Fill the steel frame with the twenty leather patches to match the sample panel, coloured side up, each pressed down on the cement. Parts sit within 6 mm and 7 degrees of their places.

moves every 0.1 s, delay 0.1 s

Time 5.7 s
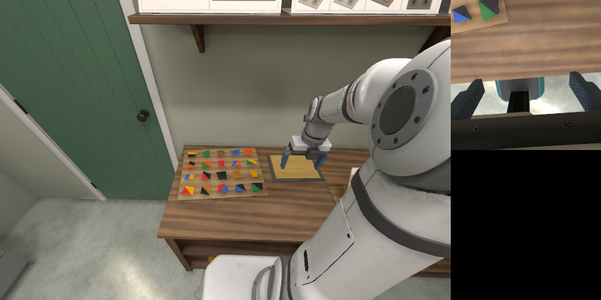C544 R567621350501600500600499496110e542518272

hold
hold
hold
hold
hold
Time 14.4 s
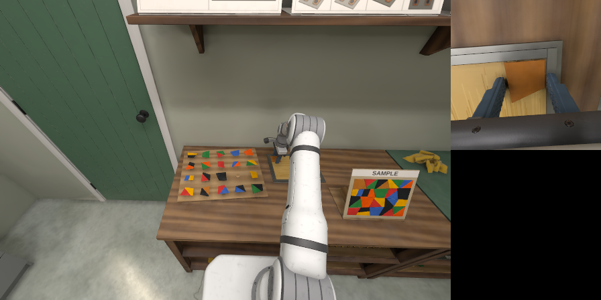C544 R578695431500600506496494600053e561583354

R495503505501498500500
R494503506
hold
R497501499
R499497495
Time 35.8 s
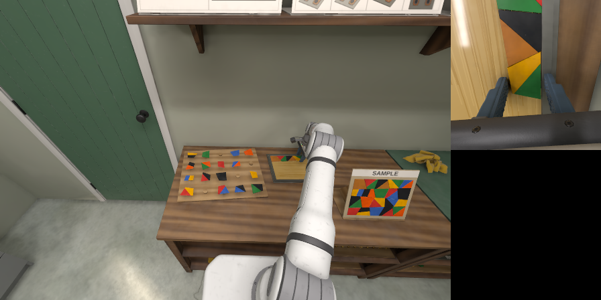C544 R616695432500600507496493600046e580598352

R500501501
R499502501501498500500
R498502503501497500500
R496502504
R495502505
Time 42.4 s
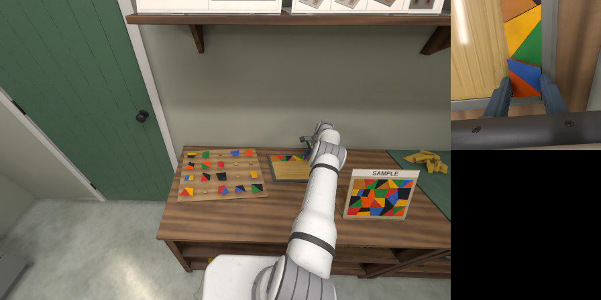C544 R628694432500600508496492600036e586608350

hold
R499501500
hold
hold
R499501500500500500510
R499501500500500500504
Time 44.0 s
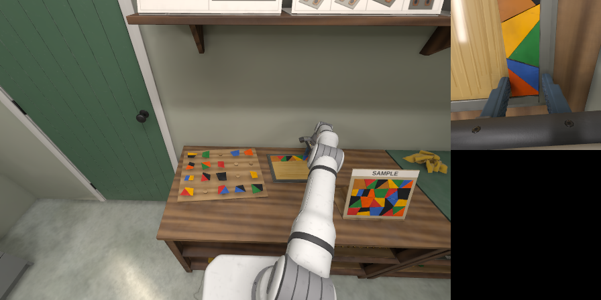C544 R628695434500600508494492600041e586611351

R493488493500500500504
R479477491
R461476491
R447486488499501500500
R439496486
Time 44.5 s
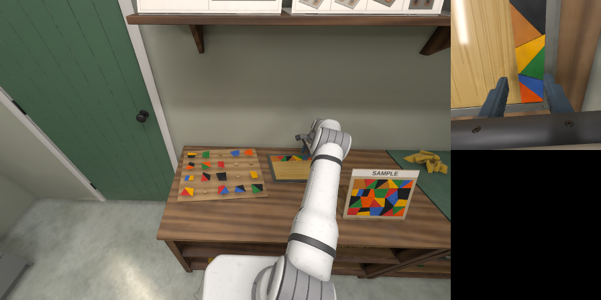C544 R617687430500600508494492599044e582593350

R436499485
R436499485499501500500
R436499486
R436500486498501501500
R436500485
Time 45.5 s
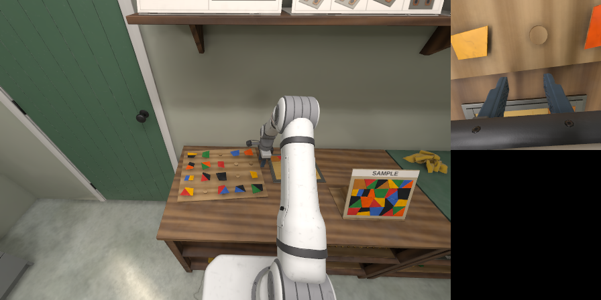C544 R549687415501600505497495600044e546564347

R436499485499500501500
R436500485
R436500486499501500500
R437499486499501500500
R436499486
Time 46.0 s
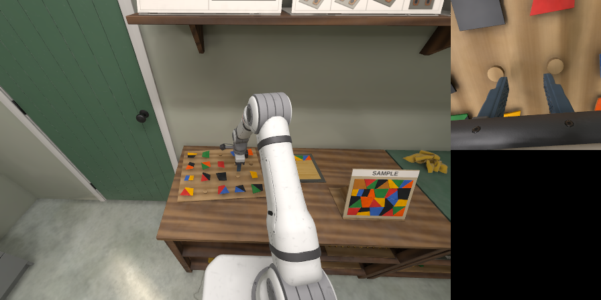C544 R515687408501600504498496600044e527561344

R437500486499501501500
R436500486
R436500486499500500500
R436499485499500500500
R437500485499501501500
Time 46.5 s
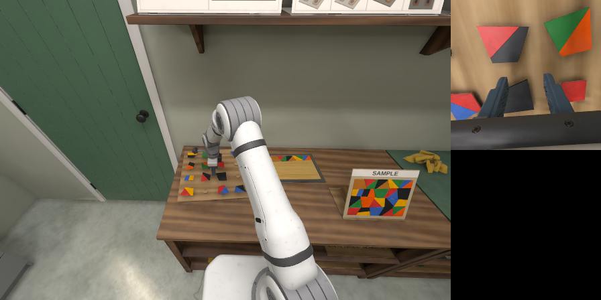C544 R481687400501600502499498600044e508562340

R437500485498501501500
R443503488
R454507490
R470507493
R487504497
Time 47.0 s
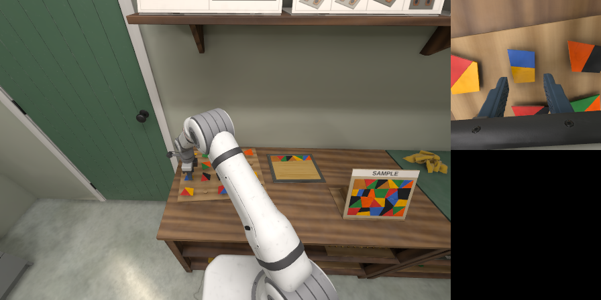C544 R453689394501600500500500600044e491568336

hold
hold
hold
hold
R500507500
R500513500500500500485
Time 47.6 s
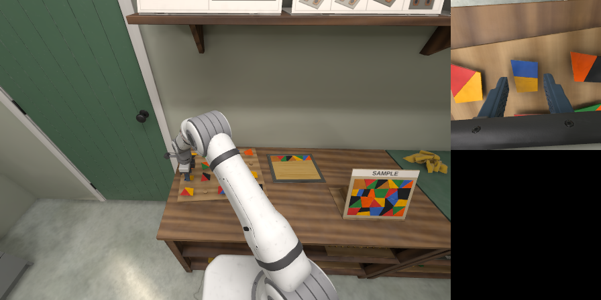C544 R451690394500600500500500600044e489570336

R500511500
hold
hold
hold
hold
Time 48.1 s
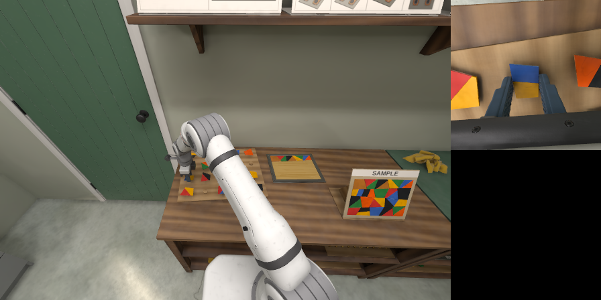C544 R451693394500600500500500600033e488572337

R500498499
R500488499500500500496
R500479500
R500482500
hold
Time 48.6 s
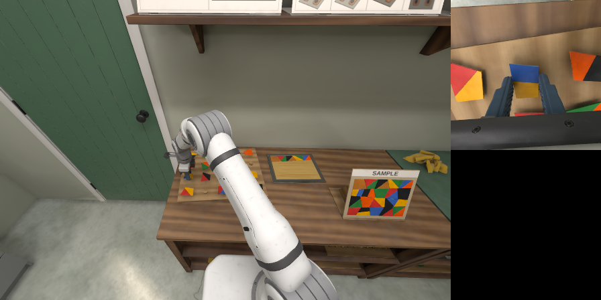C544 R451688394500600501500499600032e489569336

hold
hold
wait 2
R515500503500511500500
R532500507501523500500
R549499511501534500500
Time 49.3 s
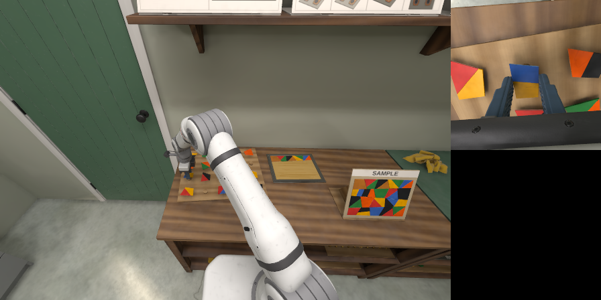C544 R453687394500600500506500600032e491568336

R559499513501542500500
R565499515501546500500
R566499515501547501500
R565499514501547501500
R565500514501546501500
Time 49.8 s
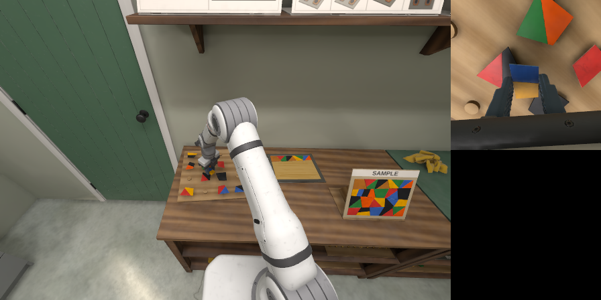C544 R483687401500600502572499569032e507562340

R565500514501546501500
R565500514501547501500
R565500514501547501500
R566500514501547501500
R566500514501546502500
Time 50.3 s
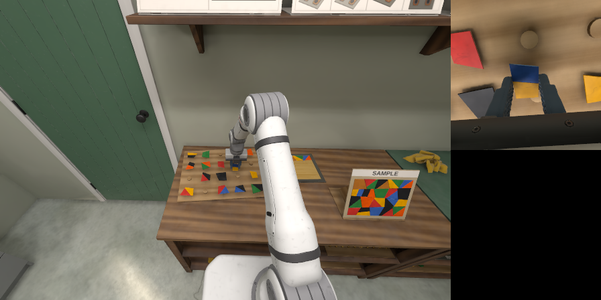C544 R518687408500600504600501491032e527560344

R565500514501546502500
R565499515501547502500
R565499514501547502500
R565500514501546502500
R563502514501545503500
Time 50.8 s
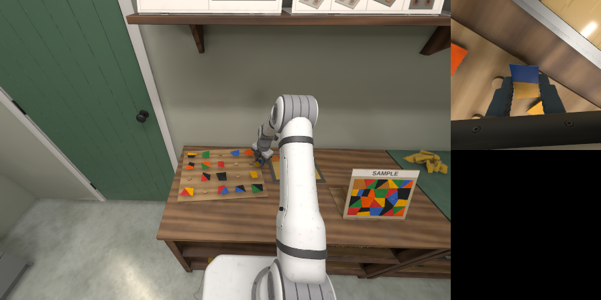C544 R553687415500600506558505418032e546564347

R553511512502538502500
R539519508501529502500
R521519504501516501500
R507514502
R500508500
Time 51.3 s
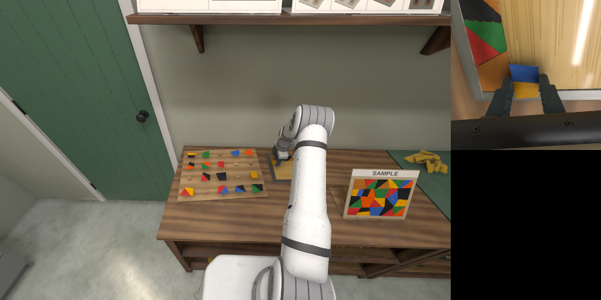C544 R577693420500600508501508400032e560573349

R499504500
hold
hold
hold
R500501500500500500510
R500501500500500500504
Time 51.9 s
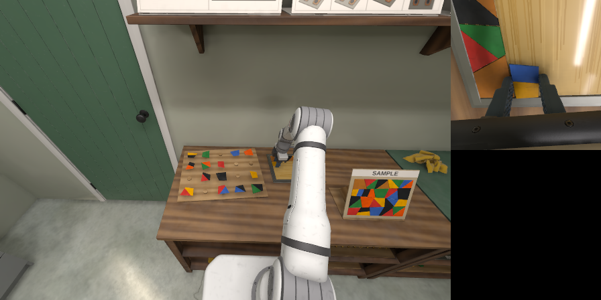C544 R577695421500600508501508400032e560574350

hold
hold
hold
hold
R498501502500501500500
R496501505500504500500
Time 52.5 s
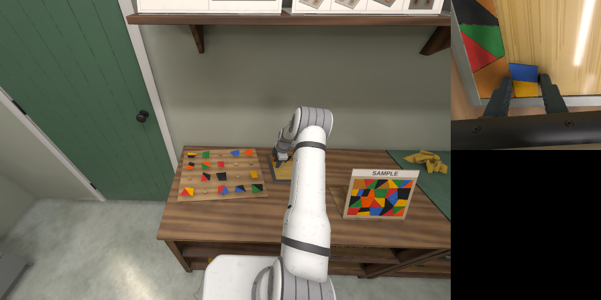C544 R577695421500600508501508400037e560574350

R495501506500505500500
R496501504501503501500
R499499500
R500496496
R492487494500497500513
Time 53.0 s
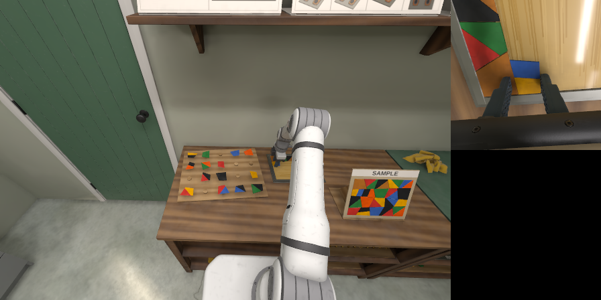C544 R576695422500600508496508400036e559575351

R478477495500493499500
R460477497500488499500
R445487498499483499500
R437496497498480499500
R434499497498479498500
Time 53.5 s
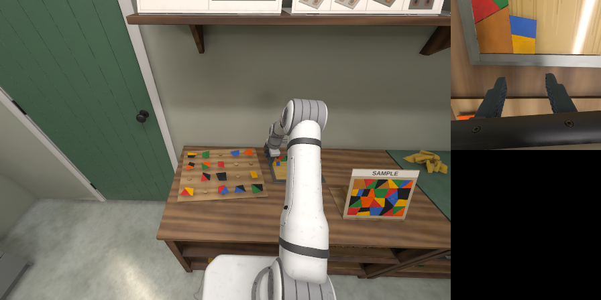C544 R561687420500600507512507401049e550567348

R434499497499479499500
R435499497499479499500
R435500497499479499500
R435501497499479499500
R435500498499479500500
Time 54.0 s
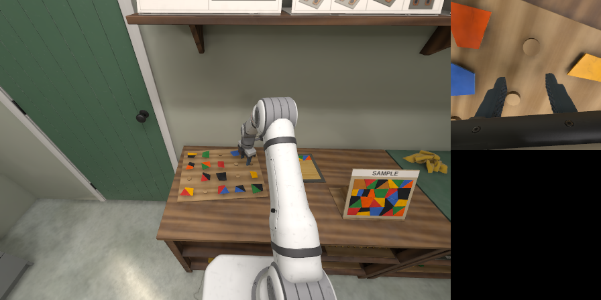C544 R526687419501600505549504413049e531566348

R435500498498479500500
R435500497498479500500
R435500497499479500500
R435499497499479500500
R435500497499479500500
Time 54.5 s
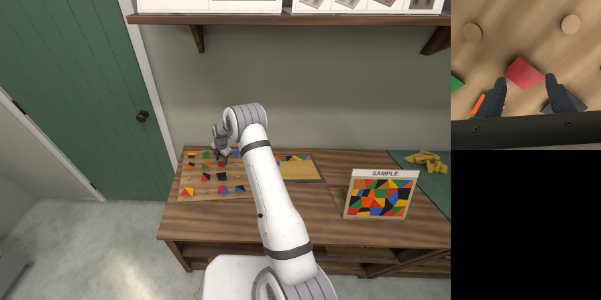C544 R491687418501600503579501438049e512570347

R435501497499479500500
R435500497499479500500
R441502497499481500500
R453506498499485501500
R470508499499491501500
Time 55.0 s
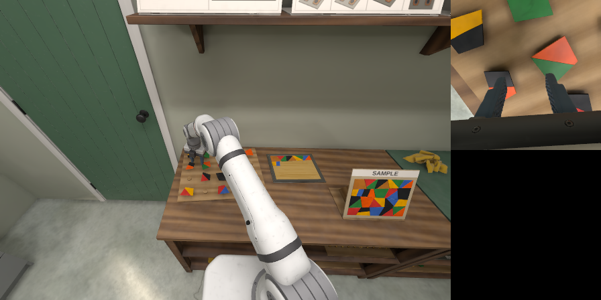C544 R458687416501600501596499472049e494582346

R487504500500496501500
hold
hold
hold
hold
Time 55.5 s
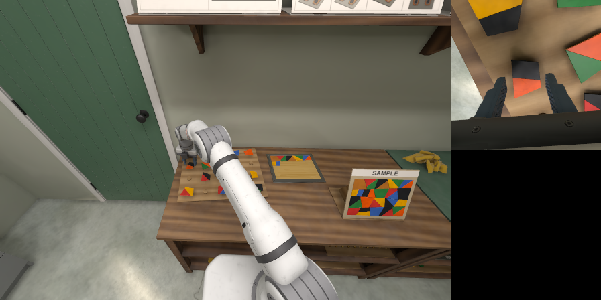C544 R450689416500600500598500480049e490587345

R500507499
R500514499500500500485
R500512500
hold
hold
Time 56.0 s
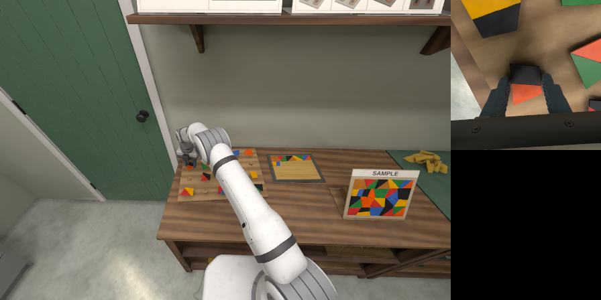C544 R450693416500600500598500480038e490590346

R500497500
R500488500
R500478500
R500482500
hold
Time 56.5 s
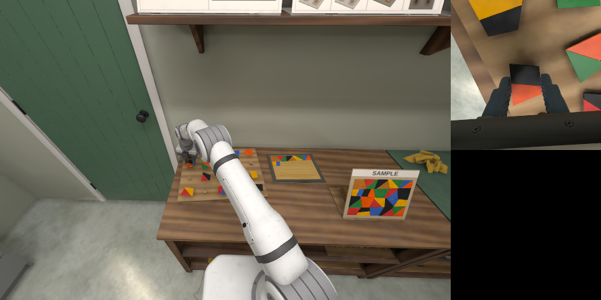C544 R450687416500600500598500480038e490587345

hold
hold
R500499499
R508499500500497500500
R522500501500492500500
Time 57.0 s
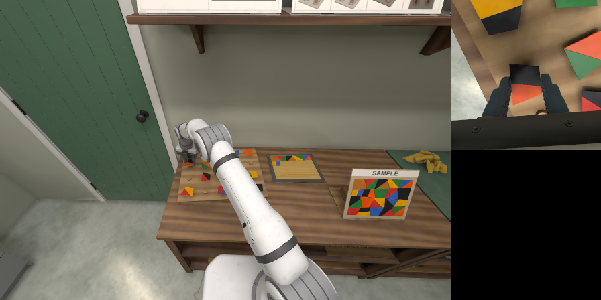C544 R450687416500600500598500480038e491586345

R539499502501486500500
R554499502501481500500
R563499502501477499500
R566500502501476499500
R565499502501476499500
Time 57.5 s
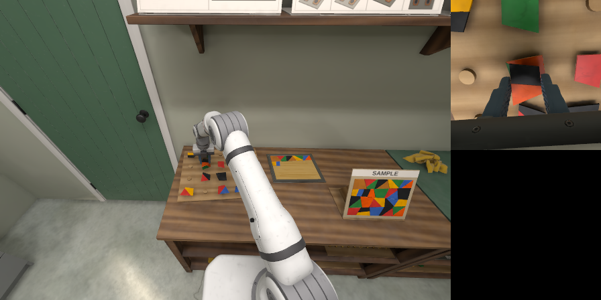C544 R475687417500600502599500512038e502576346

R565499502501476499500
R566499503501476499500
R565500503501476499500
R565499503501476499500
R565500502501476499500
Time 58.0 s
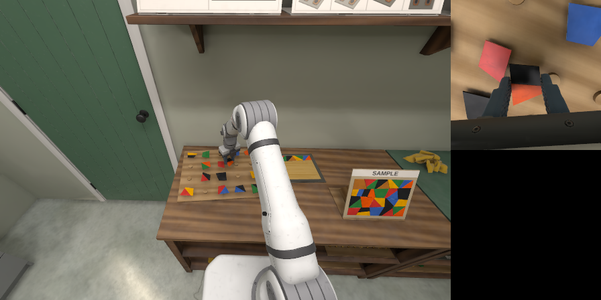C544 R510687418500600503585498553038e520568348

R565500502501476499500
R565499502501476498500
R565499502501476498500
R565500503501476498500
R565500503501476499500
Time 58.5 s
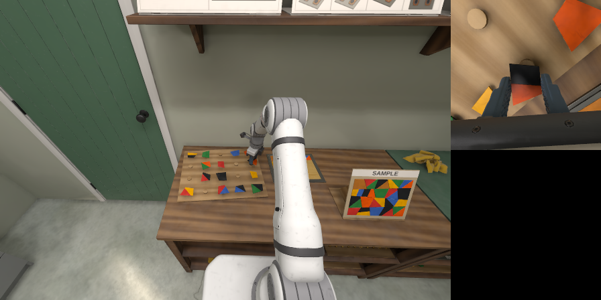C544 R544687419500600505554496584038e539566348

R565500502501476499500
R565499502501476498500
R565500503501476498500
R558506502501478498500
R547516501501482498500
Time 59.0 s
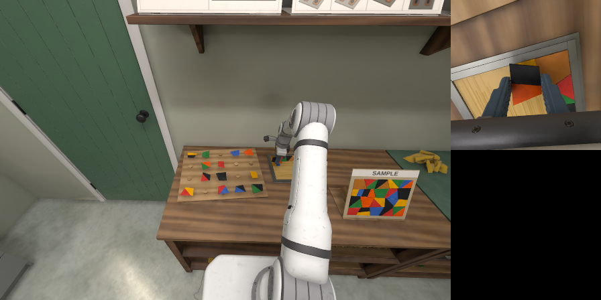C544 R579687420500600506513494599038e559569348

R530520500501488499500
R513517501
R503511501
R499506500
hold
